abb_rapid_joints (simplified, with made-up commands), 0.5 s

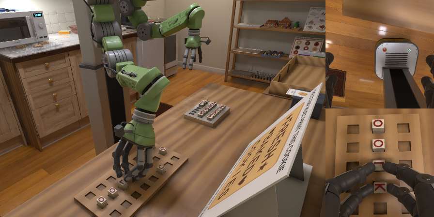R joints 36 12 37 51 122 106 -61, 460 -601 40, -8 -46 -88, -99 16 0, 10, tips 18 -13 146, 18 13 147, -18 17 147, -18 -17 147. L joints -4 -59 89 86 113 156 -154, 343 181 127, 0 0 -100, 0 -100 0, 126, tips 18 74 147, 18 -74 147, -18 -74 147, -18 74 147. Torso joints 767. Base. Camera 773 -978 486, -42 78 -46, 89 46 -2
T_ROB_R: MoveAbsJ [35.8,11.6,37.1,51.3,121.7,105.5,-61.3], v10, fine, tool0;
T_ROB_R: g_MoveTo 10.1;
T_ROB_R: Set_thumb [18.4,-13.2,146.3];
T_ROB_R: Set_index [18.4,12.9,146.7];
T_ROB_R: Set_middle [-18.4,17.4,147.3];
T_ROB_R: Set_ring [-18.4,-17.1,147.3];
T_ROB_L: MoveAbsJ [-3.5,-58.6,88.7,85.7,112.8,156.2,-153.7], v10, fine, tool0;
T_ROB_L: g_MoveTo 126.1;
T_ROB_L: Set_thumb [18.4,74.0,146.6];
T_ROB_L: Set_index [18.4,-74.1,146.5];
T_ROB_L: Set_middle [-18.4,-74.1,146.5];
T_ROB_L: Set_ring [-18.4,74.1,146.5];
Set_torso [767.4];
Set_base [0.0,0.0,0.0];

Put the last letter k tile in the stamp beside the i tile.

T_ROB_R: g_MoveTo 0.0;
T_ROB_R: Set_thumb [18.4,-4.6,146.5];
T_ROB_R: Set_index [18.4,3.8,146.8];
T_ROB_R: Set_middle [-18.4,17.4,146.3];
T_ROB_R: Set_ring [-18.4,-16.6,146.9];
Set_base [-0.1,0.0,0.0];
